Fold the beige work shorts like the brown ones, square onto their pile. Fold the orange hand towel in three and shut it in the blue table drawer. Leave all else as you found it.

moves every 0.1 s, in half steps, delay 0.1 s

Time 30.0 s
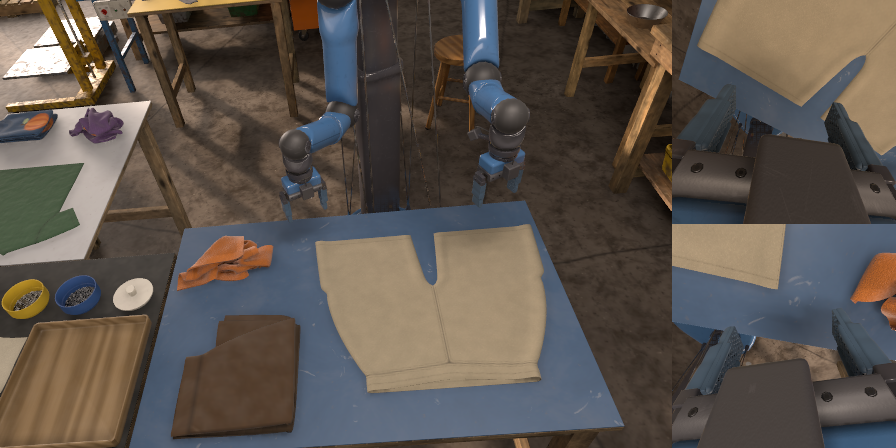C545 R457738500500600500410500456094e484704571 L578714482500600501410500456094e580678559

hold
B502499498
B506498491
B512495483
B518493474
B524490467
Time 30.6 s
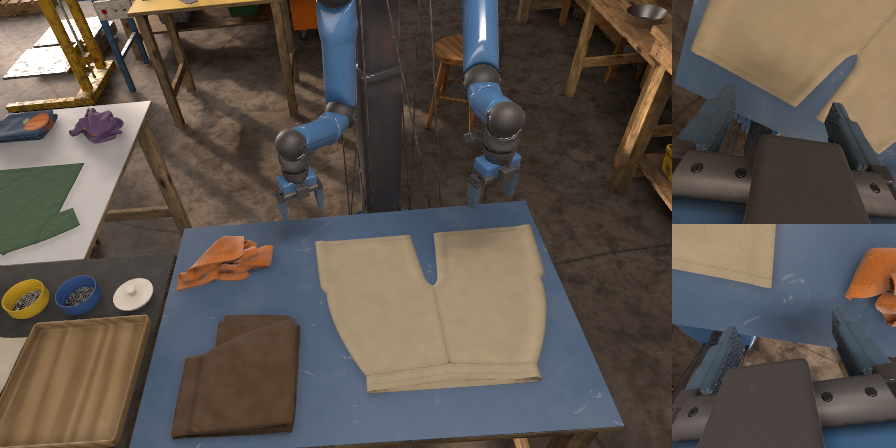C545 R453737500500600499409499459094e483704570 L574714478500600500408500460094e579678555

B528488461
B530487458
L498500499 B532486454
B533486452
B533486452
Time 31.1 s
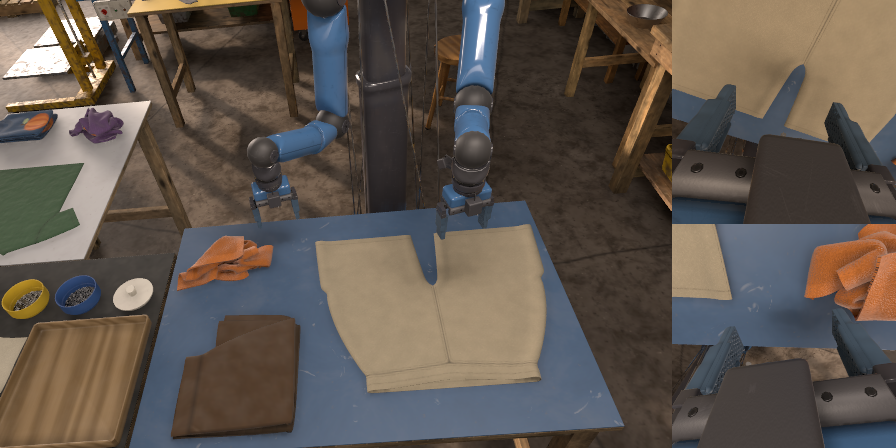C545 R433738494500600500403500476094e474704558 L548714451500600501403500477094e566678525

B532486454
B530487458
B526489463
B521491469
B517493475
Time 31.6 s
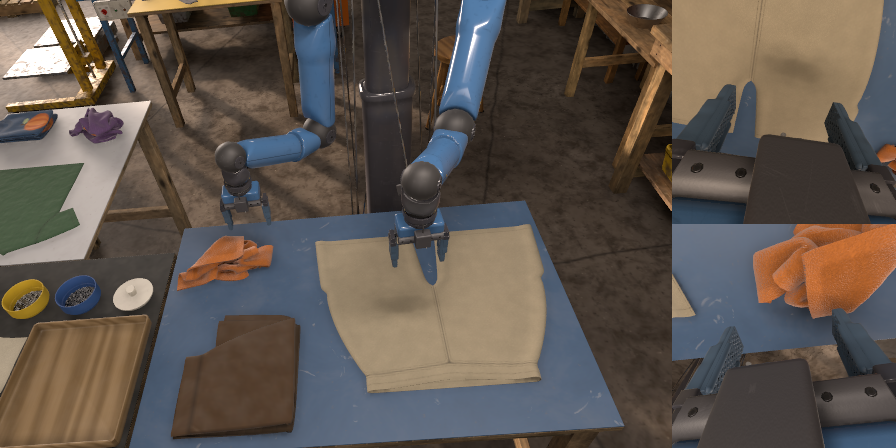C545 R416738492500600500400500490094e467704550 L523715433500600501400500491094e554678506

B511496483
B505498492
hold
hold
hold
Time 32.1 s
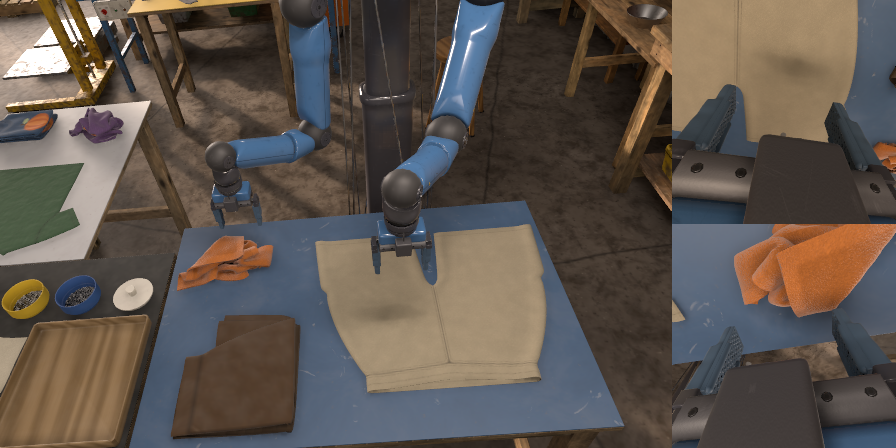C545 R412738493500600500400500494094e464704548 L516714429500600501400500495094e548678499

hold
hold
hold
B499501507
B497504522
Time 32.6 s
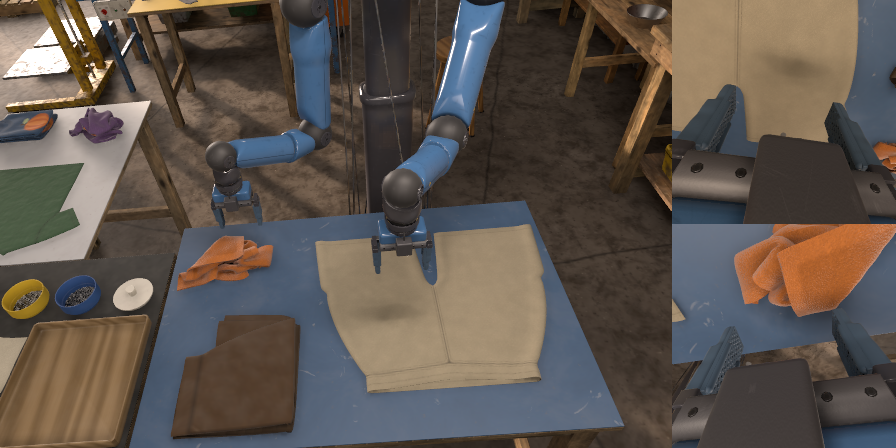C545 R412738492500600500400500494094e465704548 L517715429500600501400500494094e549678499

B495508539
B493511552
B492512560
B492512560
B493510553
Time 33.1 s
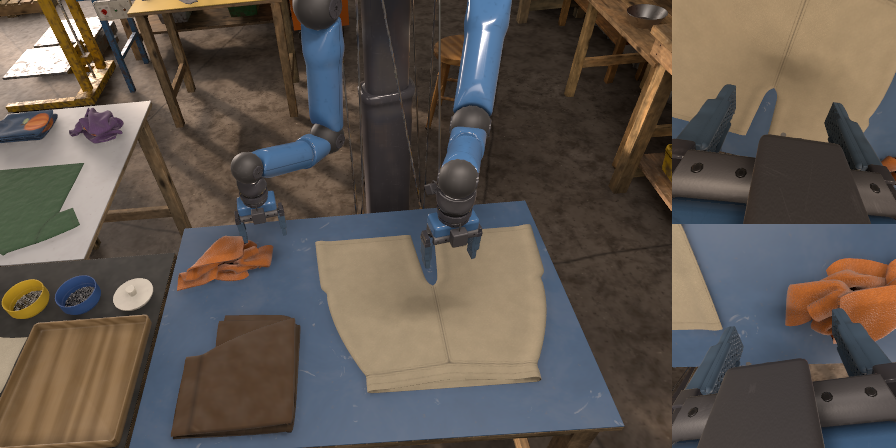C545 R433738479500600500403500477094e473704543 L547714435500600501403500477094e564678507

B495507539
B497504522
hold
hold
hold
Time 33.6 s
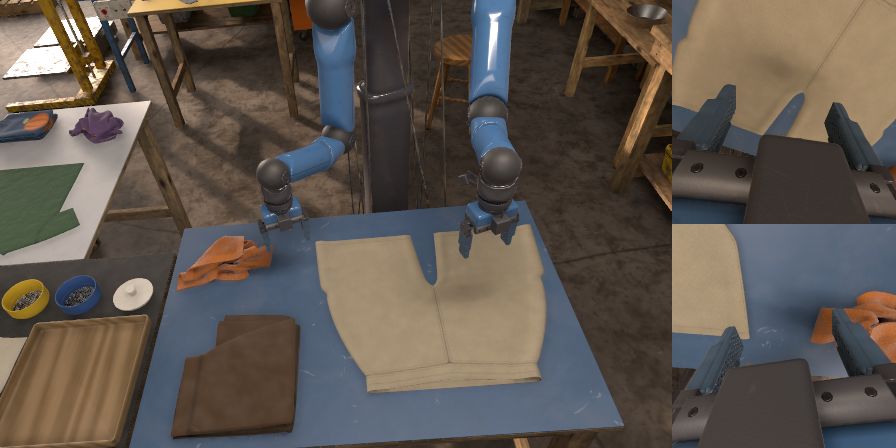C545 R445738473500600500406500467094e481704540 L563714440500600500405500468094e575678516

hold
hold
hold
hold
hold
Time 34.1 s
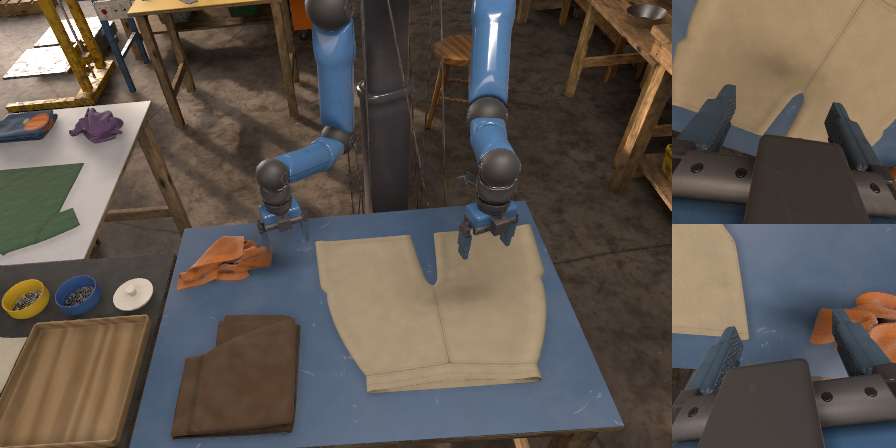C545 R445738473500600500406500467094e481704540 L564714440500600501405500468094e575678516

hold
R523500501497502501500 L506490477494504498500
R547500503493504500500 L513480456487508498500
R557500505491504499500 L517474451484508499500
R560500504492504497500 L518474452484508499500
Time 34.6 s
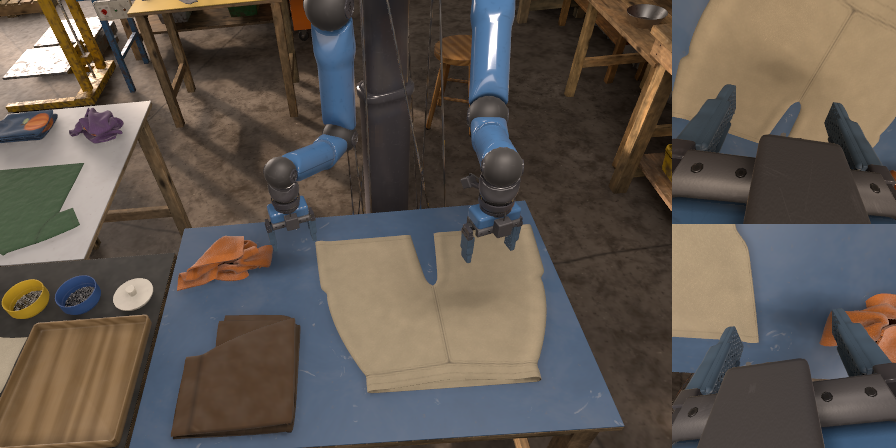C545 R451738473500600496405499469094e482705543 L565712434501600494404499472094e575676514

R563500504494506498500 L517474454485510497500
R564500505491506499500 L516474455485510497500
R564502505491504499500 L516472455484508499500
R567502505494504498500 L517472458484508499496
R573502506497504498500 L517472461487506498500
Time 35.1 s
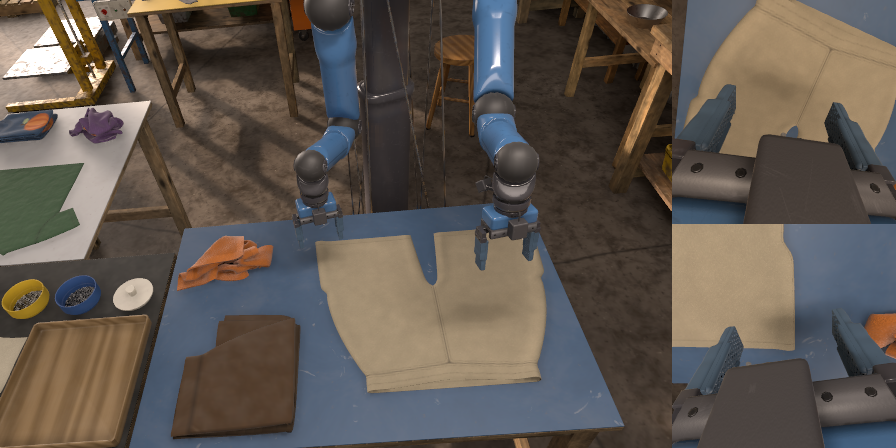C545 R469738474500599489404497473094e485704554 L570704421501598480402497480094e577671509

R578502510499506497500 L519472462491504499492
R583504513501506498500 L519470462492504497500
R588508516503504499500 L520470463492504497497
R592508521503504499500 L520470463491504499500
R594508525501506498500 L519468465491504499496
